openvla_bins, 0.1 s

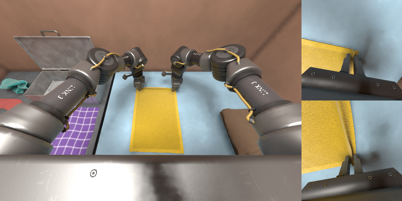R 168 -85 815, 1 54 84, 3 -84 54, 12. L -85 -92 820, 0 54 84, 3 -84 54, 12. Base. Head 0 57. Camera 1504, 0 -54 -84

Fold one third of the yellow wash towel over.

128 129 128 128 127 129 18 128 129 128 129 128 128 18 128 128 128 128 128
